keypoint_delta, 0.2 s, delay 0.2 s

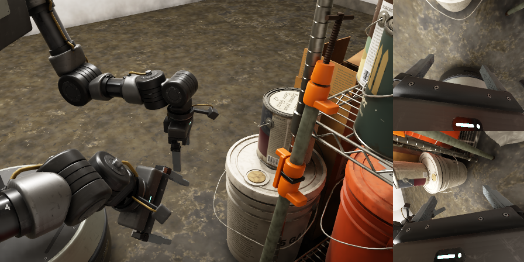R -45 560 506, 52 76 39, -29 59 -76, 110. L -39 647 798, 0 100 0, -17 0 -98, 110. Camera 1085, 0 58 81, 100 0 0

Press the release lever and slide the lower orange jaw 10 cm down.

R546493512538421493556473539 L500500500
